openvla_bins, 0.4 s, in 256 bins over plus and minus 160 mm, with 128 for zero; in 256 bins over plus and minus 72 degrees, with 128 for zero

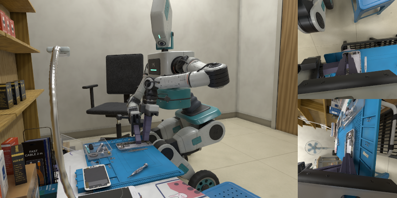R -49 197 1041, 15 48 -86, -2 88 48, 0. L -16 184 1060, -12 99 10, 36 13 -93, 8. Camera 373, -3 -99 -16

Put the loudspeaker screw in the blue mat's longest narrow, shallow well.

128 128 128 128 128 128 0 128 130 129 128 128 128 18
